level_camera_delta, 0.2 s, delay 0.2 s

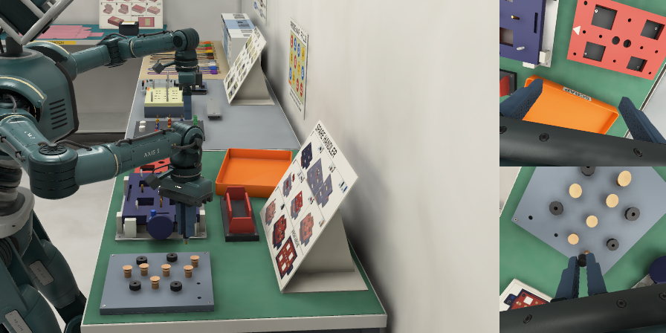R -126 660 1407, 0 100 -1, -82 0 57, 12. L -174 566 2033, 1 100 -1, -11 1 99, 110. Base. Camera 763, 1 34 94, 100 -2 0

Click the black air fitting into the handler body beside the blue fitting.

R467489600500500500489 L500500500 B500500500
